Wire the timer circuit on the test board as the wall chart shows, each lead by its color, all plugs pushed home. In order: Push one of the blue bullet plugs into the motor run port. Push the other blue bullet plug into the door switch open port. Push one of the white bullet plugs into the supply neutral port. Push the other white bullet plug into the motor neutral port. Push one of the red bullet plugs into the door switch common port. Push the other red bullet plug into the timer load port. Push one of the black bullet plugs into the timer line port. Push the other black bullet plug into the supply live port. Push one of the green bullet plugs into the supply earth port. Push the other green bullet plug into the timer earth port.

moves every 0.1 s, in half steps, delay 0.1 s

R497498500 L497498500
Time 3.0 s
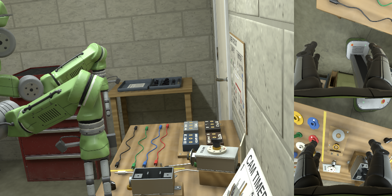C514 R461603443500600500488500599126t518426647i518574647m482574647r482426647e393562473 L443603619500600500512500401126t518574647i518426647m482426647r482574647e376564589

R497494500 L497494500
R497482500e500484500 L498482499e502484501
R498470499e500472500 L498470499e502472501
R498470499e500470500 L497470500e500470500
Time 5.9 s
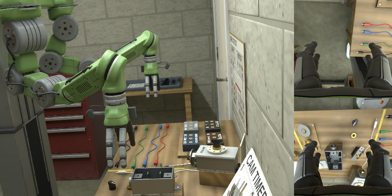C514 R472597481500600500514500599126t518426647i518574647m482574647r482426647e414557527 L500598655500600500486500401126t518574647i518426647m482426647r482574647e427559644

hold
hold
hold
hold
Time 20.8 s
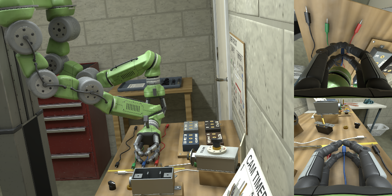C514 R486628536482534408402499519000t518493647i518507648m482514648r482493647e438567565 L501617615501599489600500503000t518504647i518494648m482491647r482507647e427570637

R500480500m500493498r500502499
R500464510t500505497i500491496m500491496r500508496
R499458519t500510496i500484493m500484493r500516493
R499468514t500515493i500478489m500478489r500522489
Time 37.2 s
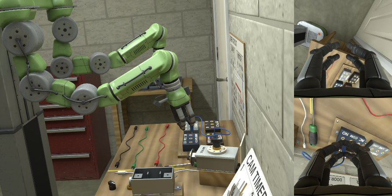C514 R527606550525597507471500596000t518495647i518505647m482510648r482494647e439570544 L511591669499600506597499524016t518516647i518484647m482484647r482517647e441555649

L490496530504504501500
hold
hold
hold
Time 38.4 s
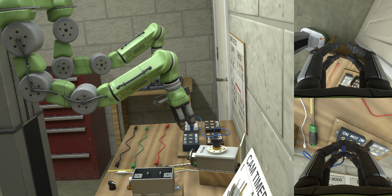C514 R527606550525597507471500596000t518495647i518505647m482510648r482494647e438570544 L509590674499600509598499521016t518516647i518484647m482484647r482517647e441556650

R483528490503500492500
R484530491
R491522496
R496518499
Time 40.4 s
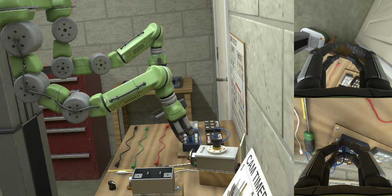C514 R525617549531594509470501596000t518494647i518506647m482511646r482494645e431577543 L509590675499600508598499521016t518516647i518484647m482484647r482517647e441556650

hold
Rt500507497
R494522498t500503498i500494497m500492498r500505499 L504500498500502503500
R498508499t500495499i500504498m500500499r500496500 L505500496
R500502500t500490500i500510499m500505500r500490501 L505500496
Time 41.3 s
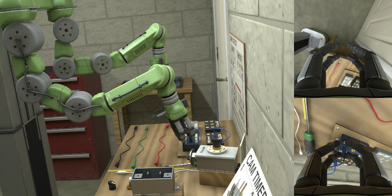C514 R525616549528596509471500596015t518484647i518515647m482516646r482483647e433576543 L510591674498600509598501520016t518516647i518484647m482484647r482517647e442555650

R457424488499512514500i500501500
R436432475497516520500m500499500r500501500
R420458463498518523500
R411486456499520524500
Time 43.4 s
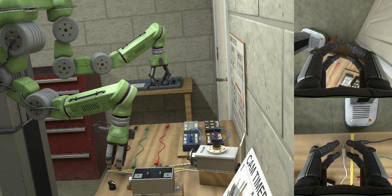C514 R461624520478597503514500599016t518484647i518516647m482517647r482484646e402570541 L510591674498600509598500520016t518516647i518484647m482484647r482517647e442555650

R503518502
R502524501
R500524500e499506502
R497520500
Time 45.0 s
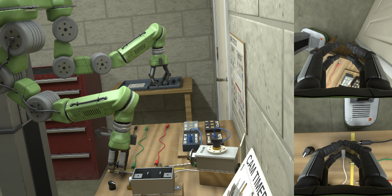C514 R462630521478598504514500599000t518494646i518506646m482513646r482489646e402572541 L510591674498600509598500520016t518516647i518484647m482484647r482517647e442555650

R496486499
R497466500
R497446500t500502499
R497452500
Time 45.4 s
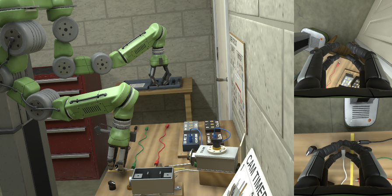C514 R462624521478597504514500599000t518494646i518507646m482513646r482489646e402569541 L510591674498600509598501520016t518516647i518484647m482484647r482517647e442555650

R497476500
R497502500500500500500
L501500498
hold
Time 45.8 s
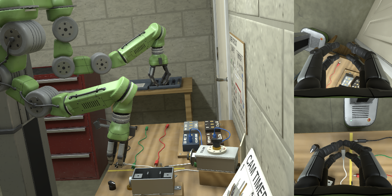C514 R462622521478598503514500599000t518494646i518507646m482513646r482489646e402568541 L510590674498600509598500520016t518516647i518484647m482484647r482517647e442555650

hold
hold
R506486502486494502500
R516474502472488504500
R497500500500500500500
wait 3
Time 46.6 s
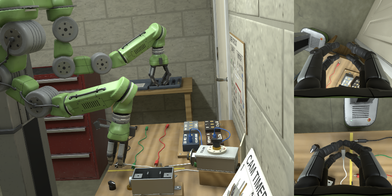C514 R462622521478598503515500599000t518494646i518507646m482513646r482489646e402568541 L510591674498600509598500520016t518516647i518484647m482484647r482517647e442555650

hold
R509500502
R519500504
R531500505
R540498507498500499500
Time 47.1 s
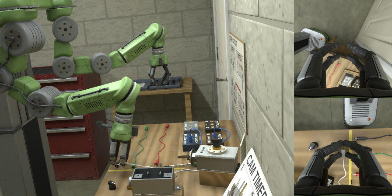C514 R466623521478598503514500599000t518494646i518507646m482513646r482489646e406568540 L510591674498600509598500520016t518516647i518484647m482484647r482517647e442555650

R548490508492496501500
R553480509480494503500
R543472509471490506500
R529468504467488508500
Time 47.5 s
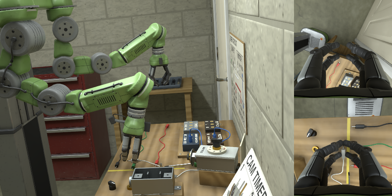C514 R476620523476597493511510599000t518494646i518507646m482513646r482489646e413567539 L510591674498600509598500520016t518516647i518484647m482484647r482517647e442555650

R520464503465488507500
R516464502464488505500
R516464499465488507500
R516466499464488508500
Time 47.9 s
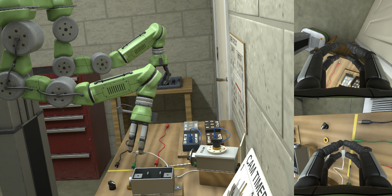C514 R480613522473590466501535594000t518494646i518507646m482513646r482489646e419561543 L510591674498600509598500520016t518516647i518484647m482484647r482517647e442555650

R517466500464486508500
R516466499464486508500
R516464499464486508500
R516462499464486508500
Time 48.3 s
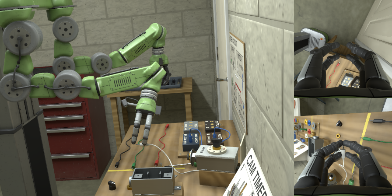C514 R485604522472574439488561579000t518494646i518507646m482513646r482489646e426555548 L510591674498600509598500520016t518516647i518484647m482484647r482517647e442555650

R516458499465486507500
R517454497465484507500e514496518
R518448496467482508500e510502517
R518442493468480509500e506502515
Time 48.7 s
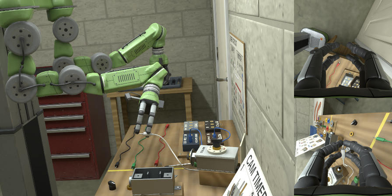C514 R488596521476557422478576562000t518494646i518507646m482513646r482489646e428553551 L510591674498600509598501520016t518516647i518484647m482484647r482517647e442555650

R520432493468478509500
R520426493470476507500
R522416491471474509500
R520410490474474511500
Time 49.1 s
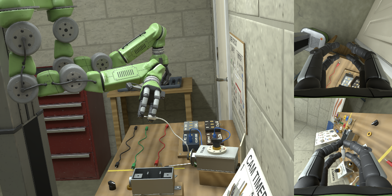C514 R494578519489535407463586536000t518494646i518507646m482513646r482489646e427552554 L510591674498600509598501520016t518516647i518484647m482484647r482517647e442555650

R523406489474474511500
R526406489474474511500
R527404490472474511500
R528400489470474513500t500502499
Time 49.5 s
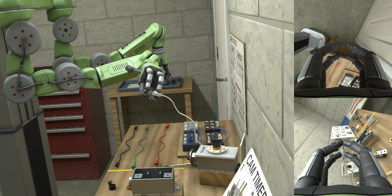C514 R500557517505517402451586512000t518494646i518507646m482513646r482489646e424551553 L510591674498600509598500520016t518516647i518484647m482484647r482517647e442555650

R528400489472476514500
R530400490472478514500
R532400491472478514500
R532402491472480514500
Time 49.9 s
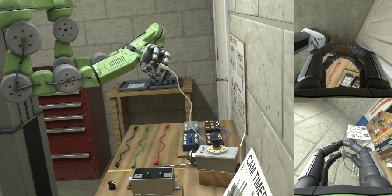C514 R508536515521498402442580487000t518494646i518507646m482513646r482489646e423552552 L510591674498600509598500520016t518516647i518484647m482484647r482517647e442555650

R527404490472480514500
R520408493471478516500
R507418498471478516500
R490432503470478513500
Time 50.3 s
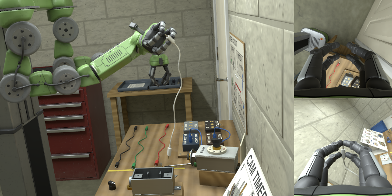C514 R513518514534484407437570466000t518494646i518507646m482513646r482489646e422553551 L510591674498600509598501520016t518516647i518484647m482484647r482517647e442555650

R468450509470476513500
R452468514470476513500
R433486520470478513500
R421496523470478513500
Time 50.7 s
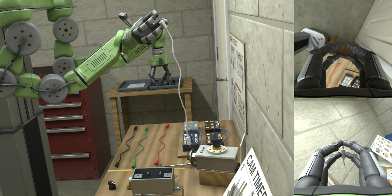C514 R505509518553469421439551439000t518494646i518507646m482513646r482489646e405561546 L510591674498600508598501520016t518516647i518484647m482484647r482517647e442555650

R417502525470478513500
R417502525472478511500
R426504522476482509500
R441502516481486506500
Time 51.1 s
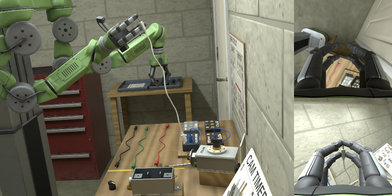C514 R489509524568461438447532422000t518494646i518507646m482513646r482489646e380563537 L510590674498600508598500520016t518516647i518484647m482484647r482517647e442555650

R467502508488494503500
hold
R497500500
R497500500501500498500
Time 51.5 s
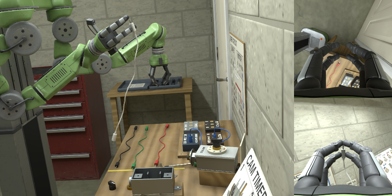C514 R485509525571459442449527418000t518494646i518507646m482513646r482489646e376567535 L510591674498600509598500520016t518516647i518484647m482484647r482517647e442555650

hold
hold
hold
hold
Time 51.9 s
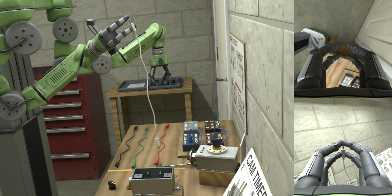C514 R485509525571459442449527418000t518494646i518507646m482513646r482489646e376567535 L510591674498600509598500520016t518516647i518484647m482484647r482517647e442555650

hold
hold
hold
hold
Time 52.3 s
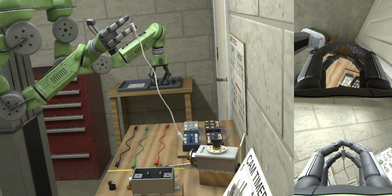C514 R485509525571459442449527418000t518494646i518507646m482513646r482489646e376567535 L510591674498600509598500520016t518516647i518484647m482484647r482517647e442555650

hold
hold
hold
hold
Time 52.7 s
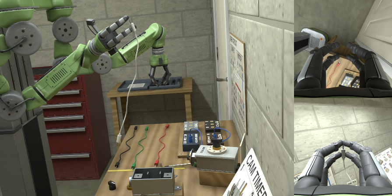C514 R485509525571459442449527418000t518494646i518507646m482513646r482489646e376567535 L510591674498600509598500520016t518516647i518484647m482484647r482517647e442555650

hold
hold
hold
hold
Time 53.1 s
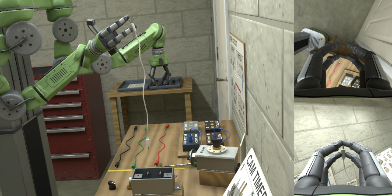C514 R485509525571459442449527418000t518494646i518507646m482513646r482489646e376567535 L510591674498600509598500520016t518516647i518484647m482484647r482517647e442555650

hold
hold
hold
hold
